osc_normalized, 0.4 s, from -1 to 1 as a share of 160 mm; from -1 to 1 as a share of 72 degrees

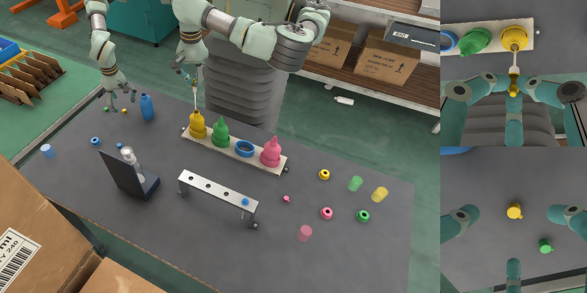R 407 -407 60, 0 0 -100, 66 -75 0, 77, tips 0 -47 147, 40 23 147, -41 23 147. L 383 -61 274, 0 0 -100, 43 -90 0, 7, tips 0 12 146, 11 -6 146, -10 -5 146. Base. Camera 1011 325 861, -56 -26 -79, -43 90 1

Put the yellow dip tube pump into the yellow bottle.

[0.000, 0.000, 0.000, 0.000, 0.000, 0.000, -0.09, 0.000, 0.000, 0.000, 0.000, 0.000, 0.000, 0.000, 0.000, 0.000, -0.006, 0.006, -0.064, 0.000, 0.000, 0.000, 1.00, 0.000, 0.000, 0.000, 0.000, 0.000, 0.000, 0.000, 0.000, 0.000, 0.000, 0.000, 0.000]
